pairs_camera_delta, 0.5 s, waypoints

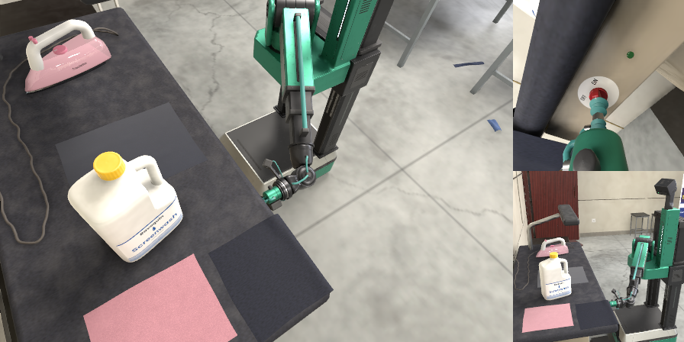R -17 105 906, -84 43 -34, -43 -14 89, 40. Camera 1618, 6 -55 -83

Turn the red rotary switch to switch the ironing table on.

position x=+23 y=-12 z=+10 rotation rx=-7.9 ry=+3.8 rz=-3.1
